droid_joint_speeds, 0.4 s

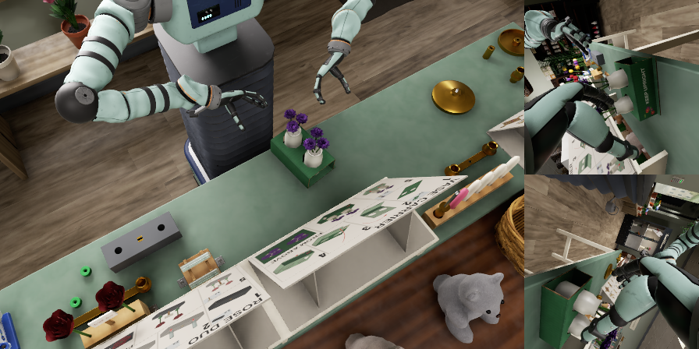R joints 80 63 -111 141 -20 -37 42, 333 -47 992, 77 35 -53, -43 90 -2, 81, tips 12 -10 103, 18 89 104, 3 90 106. L joints 50 87 -73 139 12 -22 8, 402 185 1012, 81 -6 -58, 10 99 4, 70, tips 13 2 105, 18 -80 105, 3 -81 105. Torso joints 316. Base. Camera 969 -357 1962, -42 22 -88, 50 87 -2

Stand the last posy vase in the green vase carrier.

[0.00, 0.06, 0.00, 0.03, -0.02, 0.03, -0.01, 0.00, 0.000, 0.000, 0.000, 0.000, 0.000, 0.000, 0.000, 0.000, 0.000, 0.02, 0.00, -0.01, 0.00, 0.01, 0.00, 0.00, 0.13, 0.000, 0.000, 0.000, 0.000, 0.000, 0.000, 0.000, 0.000, 0.000, -0.003, 0.000, 0.000, 0.000]
